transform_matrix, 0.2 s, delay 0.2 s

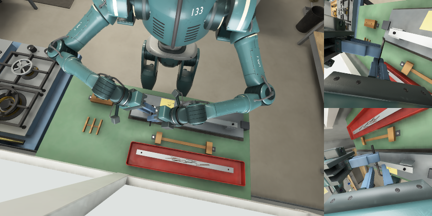R 406 -53 187, 0 71 -71, -1 -71 -71, 22. L 440 -44 177, -1 -71 -70, 0 70 -71, 4. Base. Camera 610 -11 770, -36 1 -93, -14 99 6
right matrix: 1.000 -0.013 0.004 0.406 -0.012 -0.709 0.705 -0.053 -0.006 -0.705 -0.709 0.187; gripper: 0.022
left matrix: -1.000 0.001 -0.013 0.440 0.010 0.703 -0.711 -0.044 0.008 -0.711 -0.703 0.177; gripper: 0.004
base: 0.000 0.000 0.000

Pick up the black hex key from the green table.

right matrix: 1.000 -0.012 0.007 0.408 -0.014 -0.735 0.678 -0.124 -0.002 -0.678 -0.735 0.221
left matrix: -0.996 -0.083 -0.012 0.438 -0.051 0.713 -0.699 -0.037 0.067 -0.696 -0.715 0.177; gripper: 0.000
